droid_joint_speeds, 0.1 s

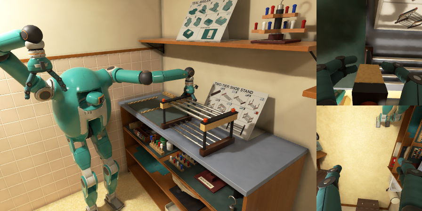R joints -10 146 39 83 -39 98 114, 399 -309 1253, 1 0 -100, -1 100 0, 126, tips 0 -75 146, 12 74 147, -12 74 147. L joints 101 25 106 63 89 91 -79, 499 557 968, 1 1 -100, 98 -20 1, 50, tips 0 34 131, 12 -33 132, -12 -33 131. Torso joints 470. Base. Camera 1345 -520 1485, -69 63 -36, 69 73 -4

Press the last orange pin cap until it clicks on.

[0.00, 0.01, 0.00, -0.01, 0.00, 0.01, 0.00, 0.00, 0.000, 0.000, 0.000, 0.000, 0.000, 0.000, 0.000, 0.000, 0.000, -0.03, -0.02, 0.03, 0.02, 0.03, -0.03, -0.01, 0.60, 0.000, 0.000, 0.000, 0.000, 0.000, 0.000, 0.000, 0.000, 0.000, -0.002, 0.000, 0.000, 0.00]
